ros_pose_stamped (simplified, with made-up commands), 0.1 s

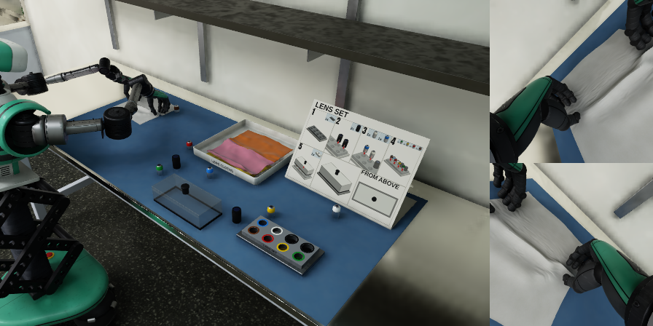R 669 -105 16, 3 4 -100, 98 18 3, 19, tips 15 31 124, 21 65 125, 4 65 125, -12 62 122, -28 64 110. L 678 88 15, 3 -2 -100, -99 16 -3, 21, tips 15 -29 124, 21 -65 126, 4 -65 125, -12 -65 121, -28 -67 109. Base. Camera -373 -1602 906, 62 56 -55, 67 -74 0
right_pose: {position: {x: 0.6693, y: -0.1051, z: 0.0155}, orientation: {x: -0.639, y: -0.769, z: -0.024, w: 0.004}}
right_gripper: {position: 0.0187}
right_thumb: {thumb_x: 0.0154, thumb_y: 0.0312, thumb_z: 0.1237}
right_index: {index_x: 0.0210, index_y: 0.0647, index_z: 0.1250}
right_middle: {middle_x: 0.0040, middle_y: 0.0651, middle_z: 0.1250}
right_ring: {ring_x: -0.0125, ring_y: 0.0621, ring_z: 0.1221}
right_little: {little_x: -0.0277, little_y: 0.0641, little_z: 0.1095}
left_pose: {position: {x: 0.6776, y: 0.0881, z: 0.0152}, orientation: {x: -0.648, y: 0.761, z: -0.016, w: 0.004}}
left_gripper: {position: 0.0209}
left_thumb: {thumb_x: 0.0151, thumb_y: -0.0288, thumb_z: 0.1240}
left_index: {index_x: 0.0211, index_y: -0.0647, index_z: 0.1255}
left_middle: {middle_x: 0.0040, middle_y: -0.0648, middle_z: 0.1250}
left_ring: {ring_x: -0.0125, ring_y: -0.0655, ring_z: 0.1214}
left_little: {little_x: -0.0278, little_y: -0.0674, little_z: 0.1093}
base: {forward: 0.0000, left: 0.0000, turn_left: 0.000}

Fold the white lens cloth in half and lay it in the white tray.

right_pose: {position: {x: 0.6713, y: -0.1050, z: 0.0154}, orientation: {x: -0.639, y: -0.769, z: -0.025, w: 0.004}}
right_gripper: {position: 0.0186}
right_thumb: {thumb_x: 0.0154, thumb_y: 0.0331, thumb_z: 0.1239}
right_index: {index_x: 0.0210, index_y: 0.0655, index_z: 0.1250}
right_middle: {middle_x: 0.0040, middle_y: 0.0650, middle_z: 0.1250}
right_ring: {ring_x: -0.0125, ring_y: 0.0615, ring_z: 0.1220}
right_little: {little_x: -0.0277, little_y: 0.0627, little_z: 0.1095}
left_pose: {position: {x: 0.6810, y: 0.0888, z: 0.0137}, orientation: {x: -0.648, y: 0.761, z: -0.016, w: 0.004}}
left_gripper: {position: 0.0119}
left_thumb: {thumb_x: 0.0156, thumb_y: -0.0364, thumb_z: 0.1226}
left_index: {index_x: 0.0211, index_y: -0.0605, index_z: 0.1244}
left_middle: {middle_x: 0.0040, middle_y: -0.0632, middle_z: 0.1246}
left_ring: {ring_x: -0.0125, ring_y: -0.0601, ring_z: 0.1214}
left_little: {little_x: -0.0278, little_y: -0.0620, little_z: 0.1093}
